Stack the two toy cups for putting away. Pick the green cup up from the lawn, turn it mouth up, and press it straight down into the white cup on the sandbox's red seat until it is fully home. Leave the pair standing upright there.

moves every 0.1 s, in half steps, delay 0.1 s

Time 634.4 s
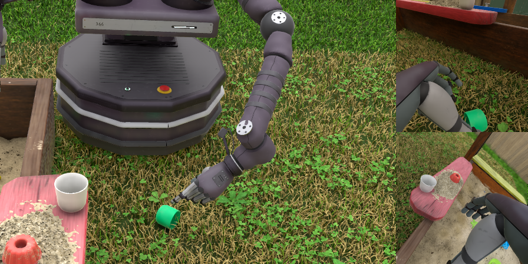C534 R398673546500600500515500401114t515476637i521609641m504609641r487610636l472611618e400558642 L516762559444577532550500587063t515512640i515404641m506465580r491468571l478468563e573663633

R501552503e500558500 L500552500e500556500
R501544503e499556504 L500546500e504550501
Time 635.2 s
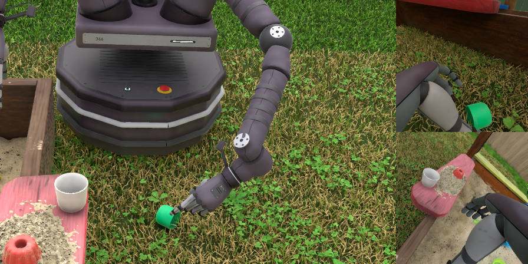C534 R398681546500600500515500401114t515476637i521609641m504609641r487610636l472611618e400568643 L516770559444577532550500587063t515512640i515404641m506465580r491468571l478468563e574672634

L493540507t500497500i500504500m500500499r500500499l500500499
L482568512t500484502i501517500m500500497r500499497l500500497
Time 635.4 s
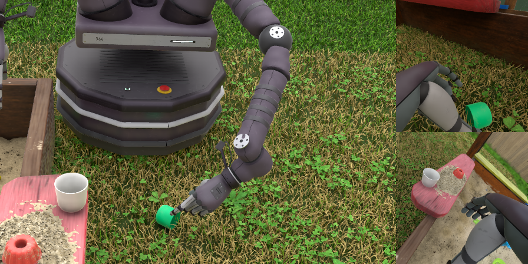C534 R398681546500600500515500401114t515476637i521609641m504609641r487610636l472611618e400568643 L516772560444577532550500587057t515509640i515408641m506465580r491468570l478468563e573673633

L476582515t500497500i500505500m500500499r500499500l500500499
L473580516i500502500m500500501r500500501l500500501
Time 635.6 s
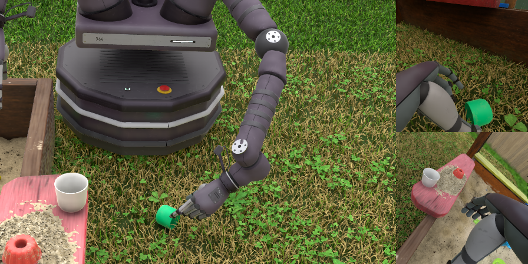C534 R398681546500600500515500401114t515476637i521609641m504609641r487610636l472611618e400568643 L514778561444577532550500587045t515501641i515417641m506465578r491467569l478468561e569678633

L477568514500498500500t500503499
L483550511t500499499
